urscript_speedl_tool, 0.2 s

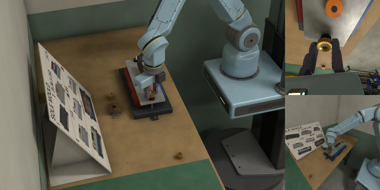R -4 1016 1322, -1 100 0, 75 1 66, 29. Base. Camera 1106, -3 62 79, 100 4 0

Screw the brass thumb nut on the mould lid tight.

speedl(in_tool([-0.025, -0.008, 0.000, 0.00, 0.00, 2.03]), a=5)
rq_move(166)
set_base([0.000, 0.000, 0.00])
